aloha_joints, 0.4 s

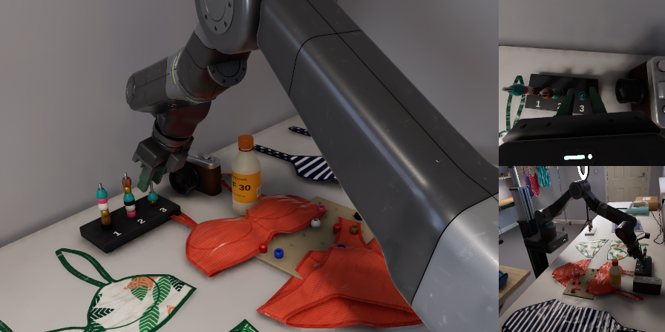R joints 5 70 42 18 42 145, 856 -84 81, 47 17 -87, 33 -94 0, 28. Torso joints 457. Base. Camera 77 274 526, 70 -55 -45, -62 -78 -1
[0.085, 1.219, 0.726, 0.309, 0.735, 2.537, 0.26, 0.457, 0.000, 0.000, 0.000]

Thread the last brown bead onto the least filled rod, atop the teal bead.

[0.086, 1.101, 0.700, 0.270, 0.876, 2.594, 0.26, 0.457, 0.000, 0.000, 0.000]
